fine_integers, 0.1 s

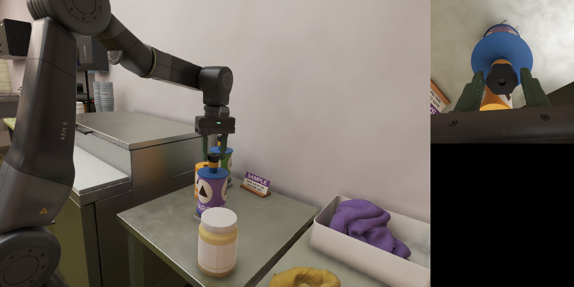R 527 -143 215, 0 0 -100, -73 69 0, 46. Base. Camera -89 -456 438, 86 43 -26, 46 -89 4
52714,-14277,21467,12435,-28809,-5,4597,0,0,0

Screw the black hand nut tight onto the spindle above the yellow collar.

52741,-14280,21495,18717,-25178,-3,4597,-7,6,0
